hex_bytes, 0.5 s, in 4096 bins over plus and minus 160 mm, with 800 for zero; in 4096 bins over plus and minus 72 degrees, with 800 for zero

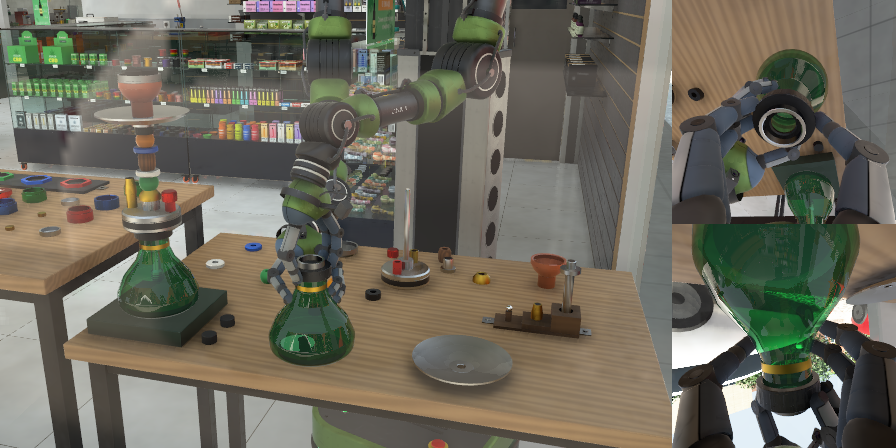R -45 476 1079, 18 47 -87, 98 0 20, 61, tips 0 -39 145, 12 45 146, -12 34 147. L -40 422 1069, 8 99 8, -64 11 -76, 59, tips 0 40 145, 12 -35 146, -12 -38 147. Base. Camera 1277, 0 31 95, 100 0 0

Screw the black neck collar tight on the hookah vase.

8007FE7F68088038027C180064286780097B83C80098486D7FA7F47B37FE7FC7D881A80095F84180072A8238006EE82B800800800
